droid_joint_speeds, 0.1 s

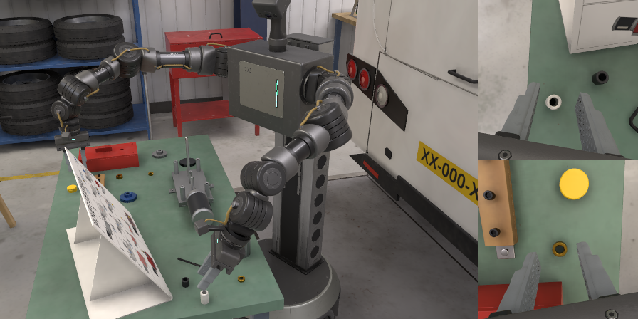R joints 101 26 -129 49 -60 36 -131, 690 -370 893, 6 16 -98, 94 -34 0, 39. L joints 98 37 -123 50 -37 33 -99, 755 411 915, 41 -34 -85, -64 -77 0, 39. Torso joints 691. Base. Camera 1262 1070 1633, -62 -65 -45, -72 69 -1

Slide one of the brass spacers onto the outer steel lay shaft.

[-0.14, -0.02, 0.01, -0.06, 0.10, -0.04, 0.01, 0.64, -0.01, -0.01, 0.00, -0.02, 0.00, 0.01, 0.00, 0.65, 0.000, 0.000, 0.000, 0.00]
